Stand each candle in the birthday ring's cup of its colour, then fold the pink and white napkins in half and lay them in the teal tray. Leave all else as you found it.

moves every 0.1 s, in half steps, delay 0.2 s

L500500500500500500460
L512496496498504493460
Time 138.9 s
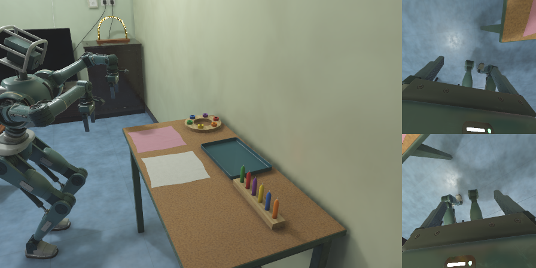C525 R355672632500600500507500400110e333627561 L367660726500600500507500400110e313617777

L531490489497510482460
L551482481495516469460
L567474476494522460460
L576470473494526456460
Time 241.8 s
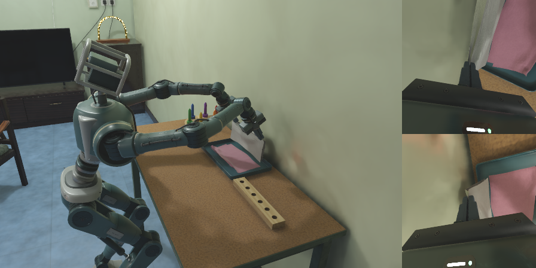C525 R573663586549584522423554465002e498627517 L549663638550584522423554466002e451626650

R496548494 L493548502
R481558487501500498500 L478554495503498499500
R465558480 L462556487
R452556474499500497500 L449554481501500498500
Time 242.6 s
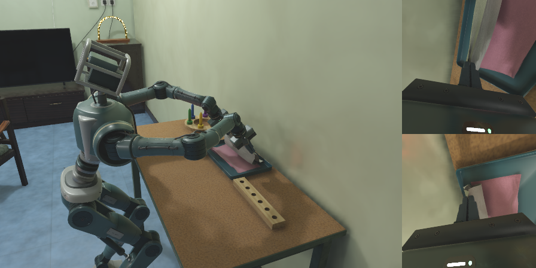C525 R561680582551583523425556466002e497633505 L538681634551583522424556466002e448630661

R446554472 L444554479503498499500
R450552473 L446552480
R459542478499502497500 L457542484
R471530484 L470530490500500500500
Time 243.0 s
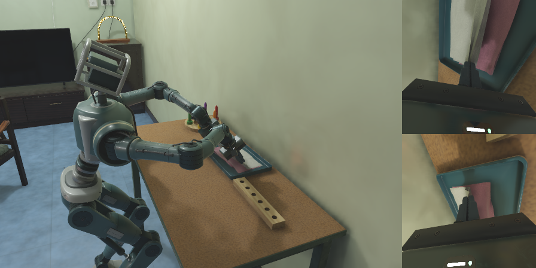C525 R550691576551582524425557466002e494637495 L526691628552582523425557466002e446632667

R487518489 L484518497
R496510494
R499506496500500500500
hold
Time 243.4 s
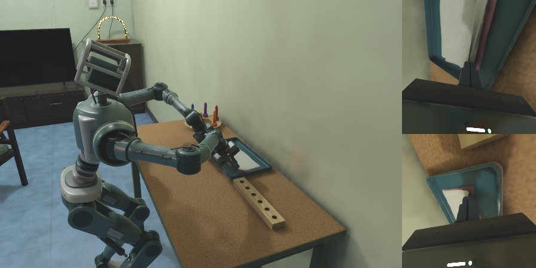C525 R545696574552582524425557466002e492639490 L521696626552582523425557466002e445634668

hold
R501502496498500499514 L497504503502500501515
hold
hold
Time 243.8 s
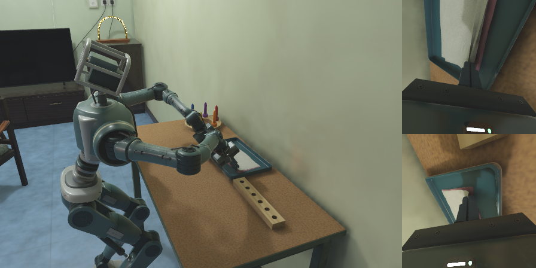C525 R544696574552582524425557466002e492639490 L521696626552582523425557466002e445634668

hold
hold
L501502498
hold
hold
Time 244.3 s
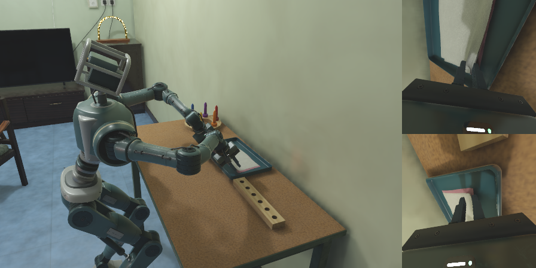C525 R545696573552582523425557466016e492639490 L521696626552582524425557466016e445634668

hold
R487502496 L487500494
R474498489 L474498489e497490503
R473484487499500504500 L472484489499500504500e494480504
R476466490497500509540 L474466489495500509540
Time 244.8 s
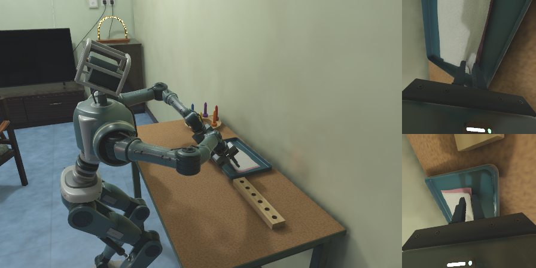C525 R543696573552582523425557466016e492639489 L519696625552582523425557466016e445634668

R478438491492500516540e496462499 L478438491493500515540
R474412489491500522540e497448508 L474414489491500522540
R461404485490500524535 L461406483490500524534
R444410477490500524500 L444410477490500524500
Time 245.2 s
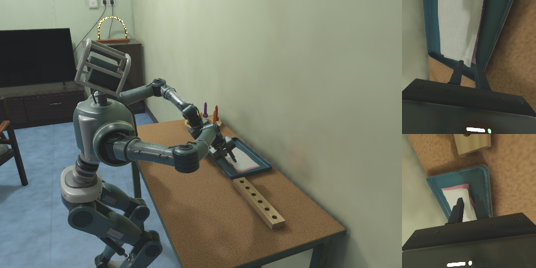C525 R537686570545587520421549464030e490635487 L514686623545587520421550464031e443629670

R435416474491500522500 L437416473491500522500
R437422475491500520500 L437424473493500521500
R452442480494500517500 L452444480495500515500
R469464486496500511500 L469464486497500509500
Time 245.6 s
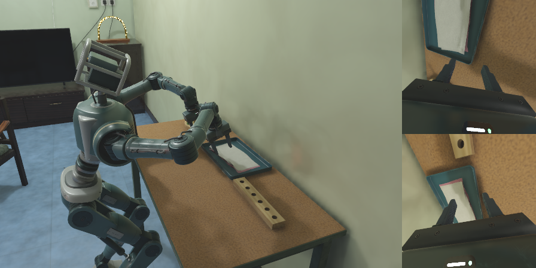C525 R525667565530594513414533461061e488626486 L502667618530595513414532461060e440620670

R485482493 L485482493498500506500e497488497
Le497490497
hold
hold
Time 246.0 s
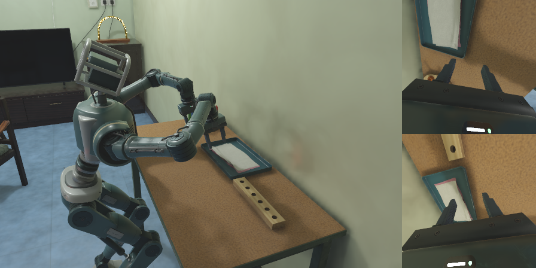C525 R520660562524597511412526460061e487622485 L496660615524597511412526460060e439615669

hold
hold
hold
hold
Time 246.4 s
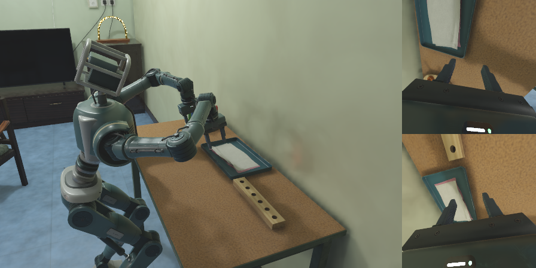C525 R520660562524597511412526460061e487623486 L496660615523597511412526460060e439615669

hold
hold
hold
hold
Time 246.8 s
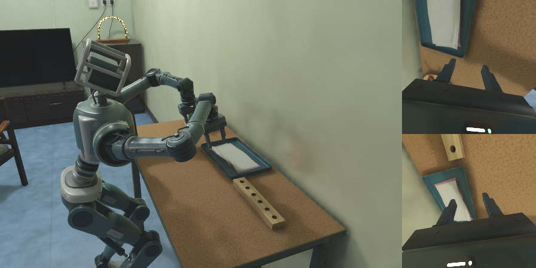C525 R520660562524597511412526460061e487623486 L496660615523597511412526460060e439615669

done
